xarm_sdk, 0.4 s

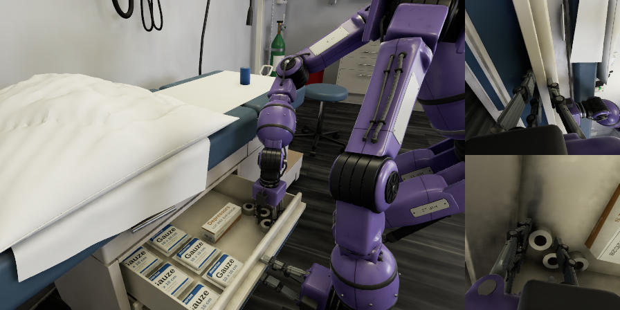R 388 191 31, 0 0 -100, 98 -17 0, 54. L 321 418 93, 98 -18 0, 0 0 100, 19. Camera 207 924 693, 34 -81 -47, -92 -39 0
right.set_servo_cartesian([387.7, 190.7, 30.8, -179.8, 0.0, 80.0])
right.set_gripper_position(360)
left.set_servo_cartesian([321.4, 418.5, 93.2, 90.0, 0.0, 79.8])
left.set_gripper_position(129)

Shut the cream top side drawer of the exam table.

right.set_servo_cartesian([387.9, 190.6, 39.8, -179.8, 0.0, 80.0])
right.set_gripper_position(359)
left.set_servo_cartesian([321.7, 418.8, 95.2, 90.0, 0.1, 79.8])
left.set_gripper_position(0)
